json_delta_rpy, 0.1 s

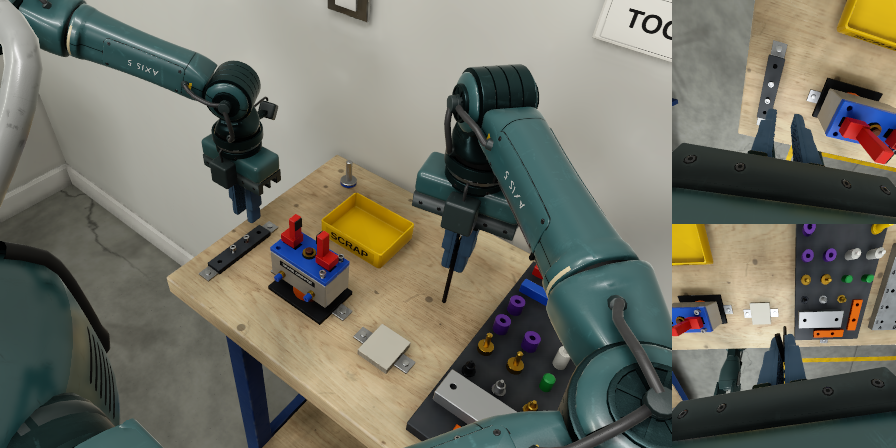R 496 -196 223, -2 0 -100, 20 -98 0, 4. L 474 144 112, 0 1 -100, 3 -100 -1, 20. Base. Camera 57 -368 707, 56 45 -69, 64 -77 2

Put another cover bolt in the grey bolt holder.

{"right": {"grip": 0.00}, "left": {"position": {"x": -8.8, "y": -22.0, "z": 3.9}, "rotation": {"roll": 0.0, "pitch": -0.1, "yaw": 0.5}}}
